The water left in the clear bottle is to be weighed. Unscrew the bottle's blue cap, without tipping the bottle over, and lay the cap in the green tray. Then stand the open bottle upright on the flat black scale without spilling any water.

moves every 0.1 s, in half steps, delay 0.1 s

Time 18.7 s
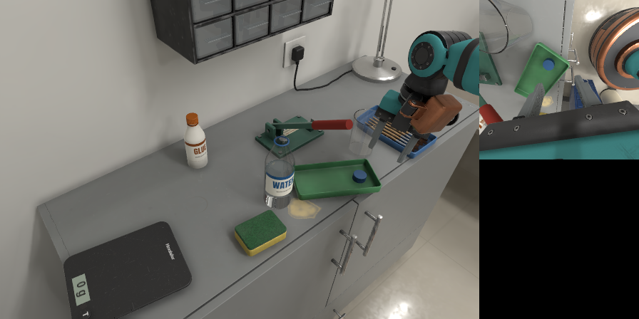C543 R581633398483598498580513441056

R530380464
R504382464500500496500
R459402471500500493500
R417428478501500491500
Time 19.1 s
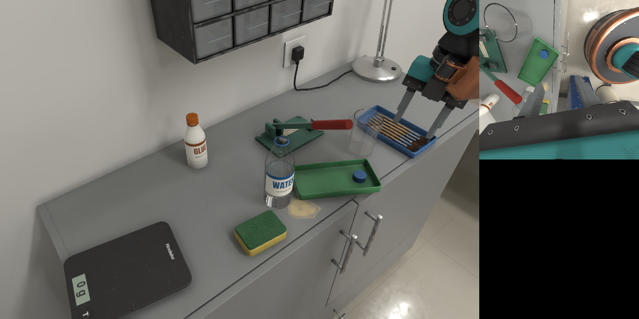C543 R585611392484599498580512441056

R386462489501500491500
R373484495501500491500
R368498499500500493500
R366500498500500493500
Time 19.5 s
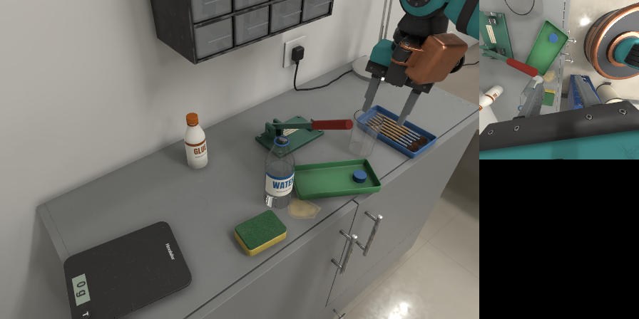C543 R562604390491600499581506441056

R366500498500500493500
R366500498502500494500
R368502499502500494500
R375502499502500494500
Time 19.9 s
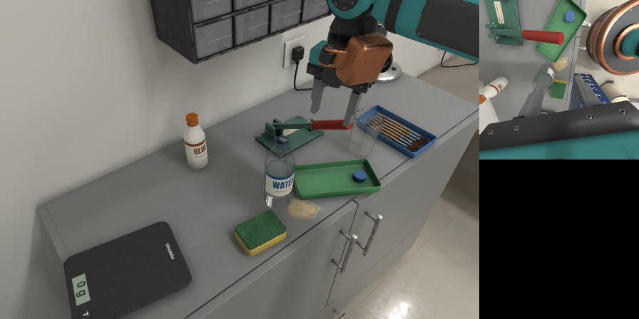C543 R540604390496600500581503441056

R396502500500498493500
R423502498
R459500498
R485498498
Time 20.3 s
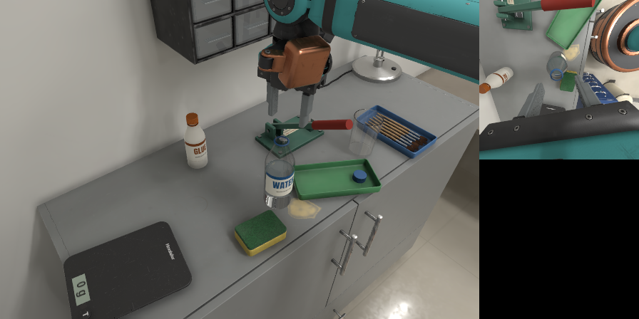C543 R522604390501600500581499442056

hold
hold
hold
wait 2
R504498500
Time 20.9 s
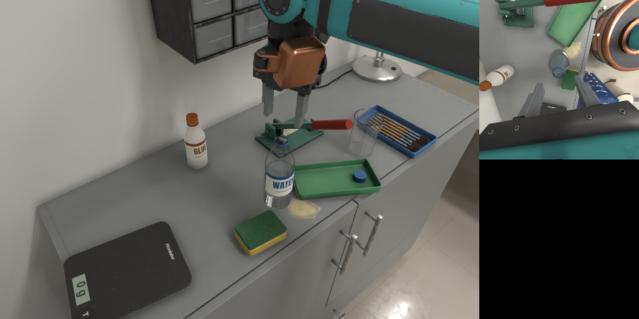C543 R521604390500600500581500442056

hold
hold
hold
R501518498
R501538498500500500488
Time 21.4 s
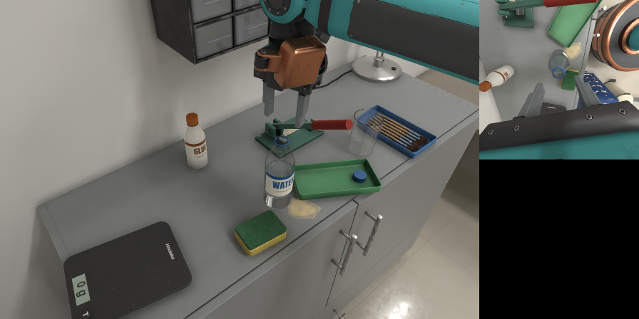C543 R521604390500600500581500442056

R501550498
R503548499
R503540499
R503534499
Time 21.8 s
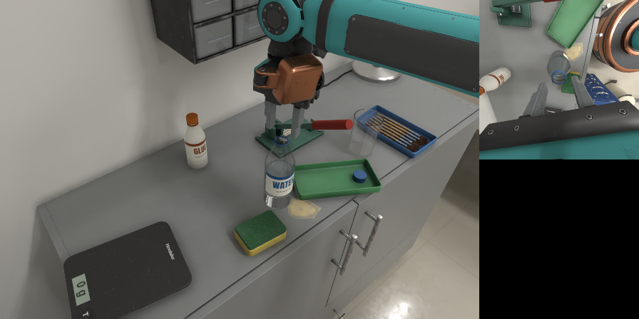C543 R521612390500600500581500442044

R501520498
hold
hold
R503498499500500500478
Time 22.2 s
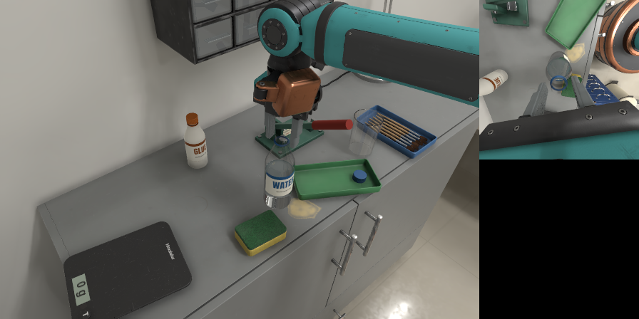C543 R521617390500600500581500442044

hold
hold
hold
hold
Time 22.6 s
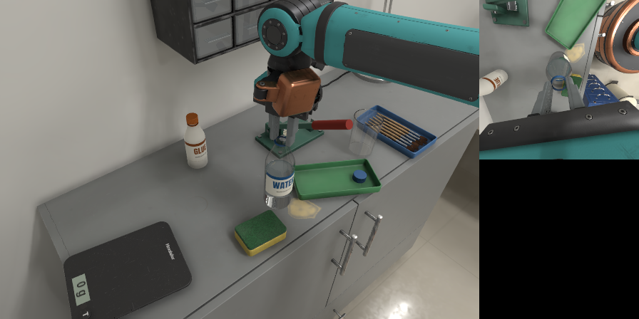C543 R521617390500600499581500442026

hold
R498478496
R490458494
R475442484
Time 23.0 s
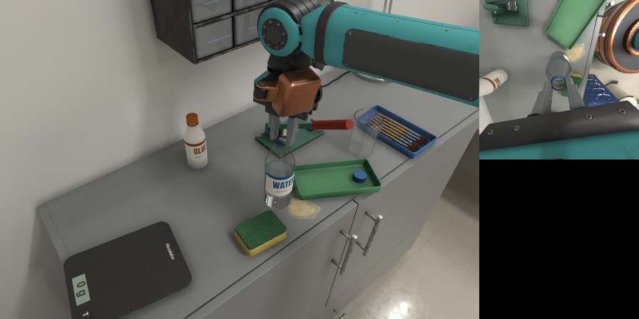C543 R521617390500600499581499442026

R461442473
R439460459502500501500
R421480450
R409496442
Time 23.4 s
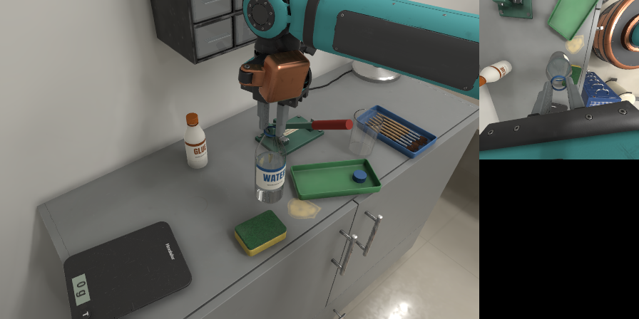C543 R514607385500600500581500442026

R405500440
R404498439
R404498439
R404500439
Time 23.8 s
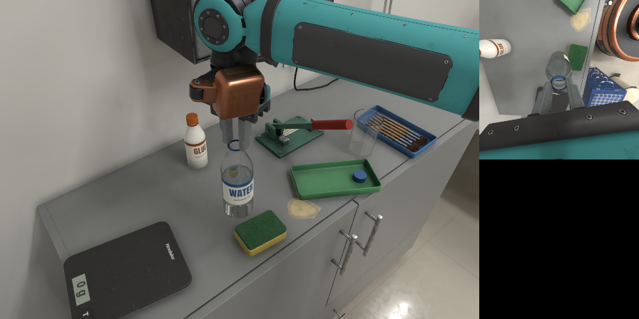C543 R496608374500600500581500441026

R405500440
R407498441
R407498441
R405498440
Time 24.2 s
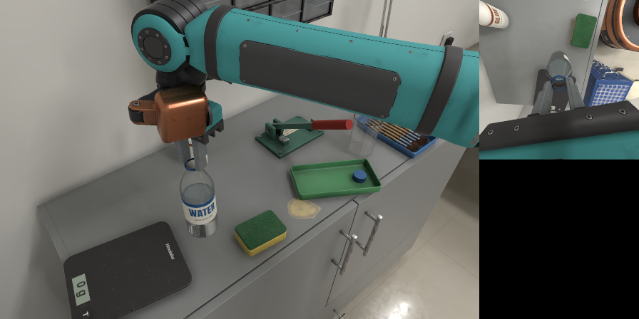C543 R477608363500600500581500442026

R405500440
R407500441
R414498445
R429496455
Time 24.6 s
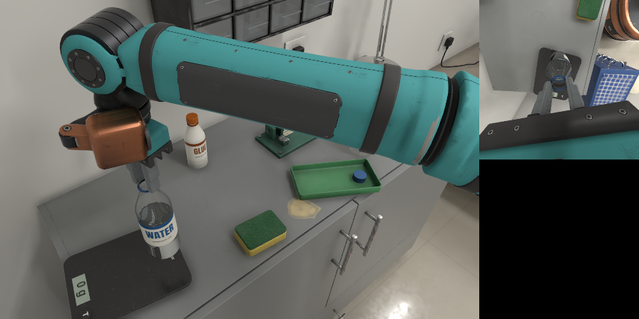C543 R459609352500600500581500442026

R448498467
R474496481
R491494492
R503494499
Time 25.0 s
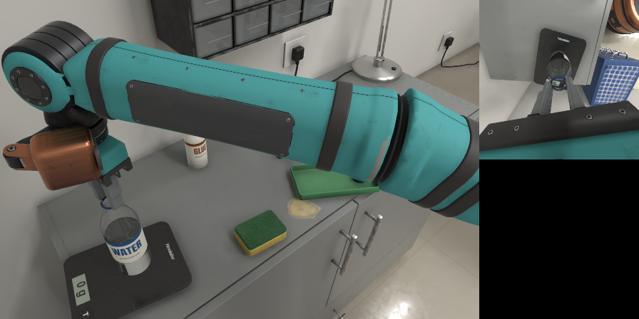C543 R447609344500600500581500442026

hold
hold
R503502499
R503510499
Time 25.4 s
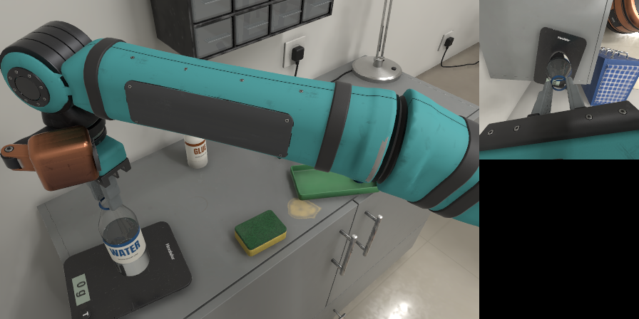C543 R447609345500600500581500442026

R503516499
R503514499
R503508499
hold
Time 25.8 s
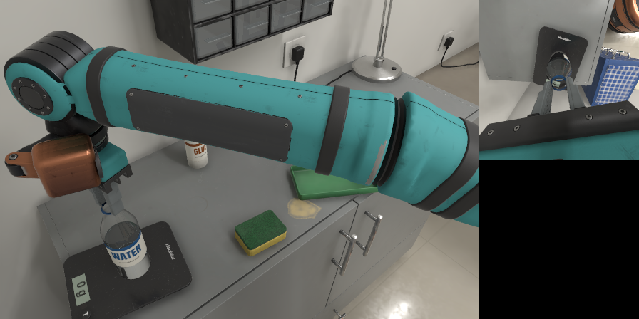C543 R447613344500600500581500442026

hold
R503500499500500500524
hold
hold
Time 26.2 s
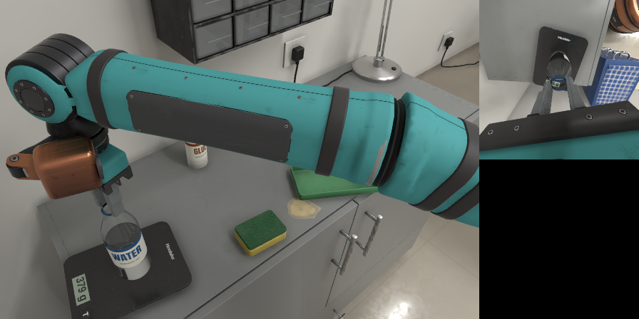C543 R447613344500600500581500442036

hold
R504494500500500500540
R504480500500500500540
R504460500500500500539
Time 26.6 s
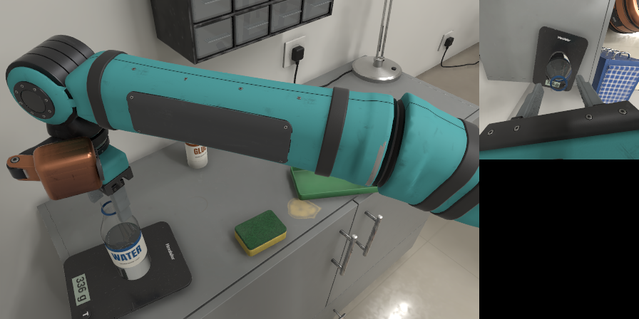C543 R447613344500600500581500442071

R509438496
R518424495
R530420490
R541424488
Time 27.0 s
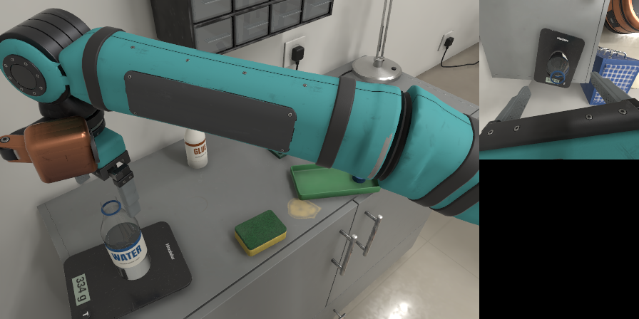C543 R449602344500600500581500442110

R541438488
R533452490
R518474495
R508488498
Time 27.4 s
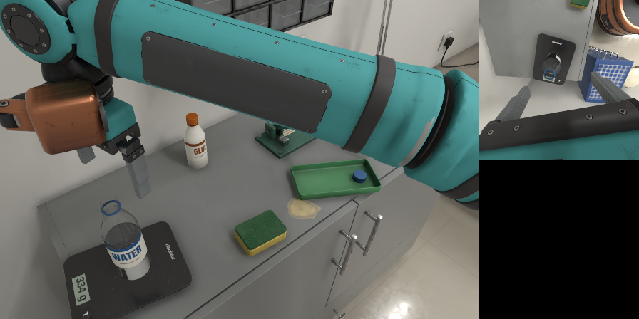C543 R455592342500600500581500442110

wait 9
R504496500
hold
hold
hold
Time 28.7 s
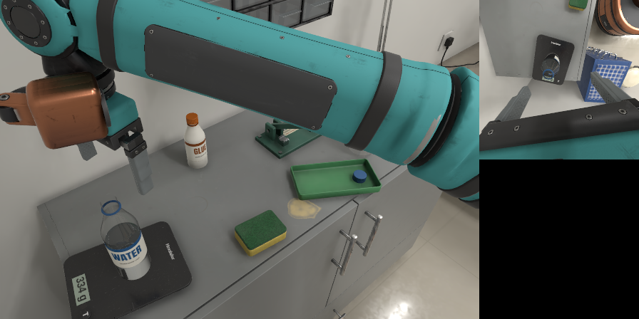C543 R456591342500600500581500442110

hold
hold
hold
hold
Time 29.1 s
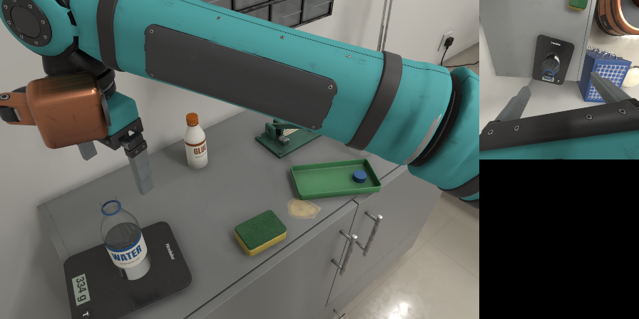C543 R456591342500600500581500442110

hold
hold
hold
hold
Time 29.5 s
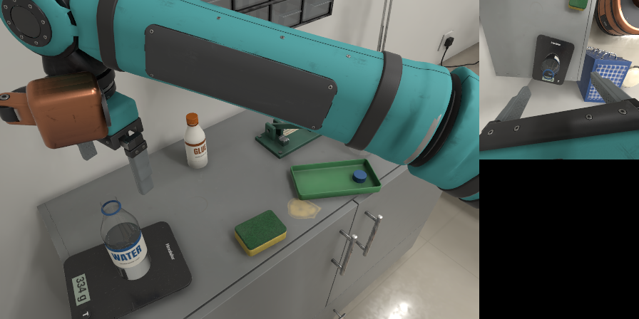C543 R456591342500600500581500442110

done
